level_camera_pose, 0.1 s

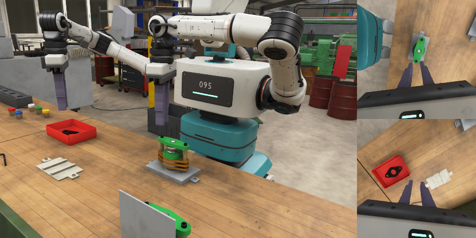R -374 256 885, 1 100 0, 24 0 -97, 27. L -42 261 777, 0 100 0, -27 0 -96, 26. Base. Camera 418, 1 32 95, 100 -2 0
R407564471501600500524500403027 L490565444500600500473500404026 B500500500

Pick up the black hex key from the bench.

R402565470500600500508500400027 L490564444499600501496501400026
